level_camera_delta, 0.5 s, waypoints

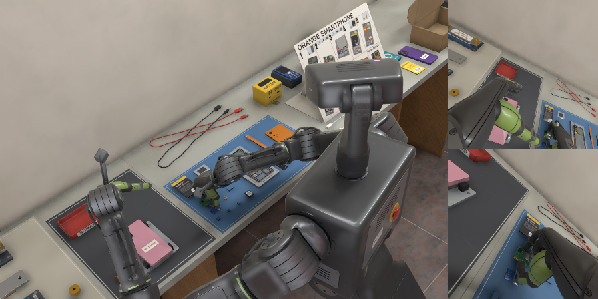R -145 1145 1062, 0 100 0, -68 0 73, 14, tips 17 27 107, 17 69 108, 7 44 75, -10 40 66, -21 39 60. L -323 920 917, 47 56 68, 88 -38 -29, 96, tips 15 12 123, 21 -106 124, 4 -106 125, -13 -107 122, -28 -104 102. Base. Camera 1148, -5 66 75, 100 8 0

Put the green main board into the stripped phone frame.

R501497500500500500486t500501499i500494498m500500495r500500495l501500496 L500500500 B500500500
